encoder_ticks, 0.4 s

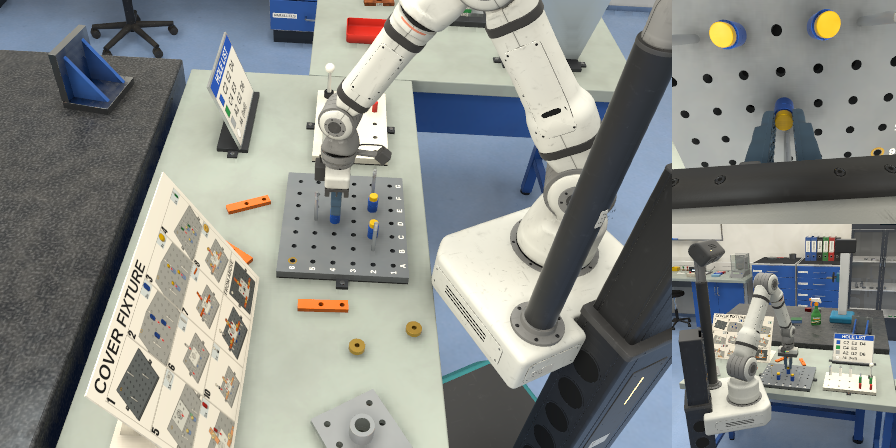R joints -46 29 123 0 28 -16, 360 314 913, 0 0 -100, -88 47 0, 16. Torso joints 543. Base. Camera -497 772 1816, 63 -34 -70, -44 -90 4
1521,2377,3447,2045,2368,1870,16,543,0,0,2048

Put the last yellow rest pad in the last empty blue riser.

1521,2379,3447,2043,2367,1871,32,543,0,0,2048
